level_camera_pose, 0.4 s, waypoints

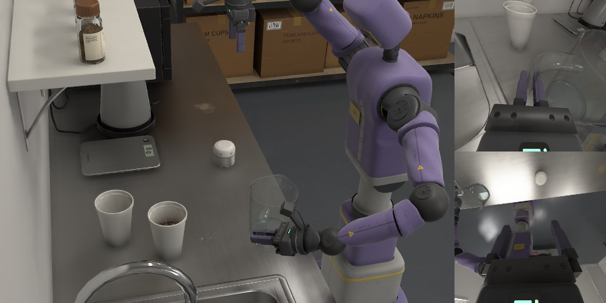R 39 696 1514, 0 100 0, -23 0 97, 68. L 93 1014 1140, -90 26 36, 36 -4 93, 10. Camera 1106, 1 56 83, 100 -2 0
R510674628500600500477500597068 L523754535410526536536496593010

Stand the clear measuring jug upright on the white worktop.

R510674629500600500477500597068 L524756535410526536536495593000
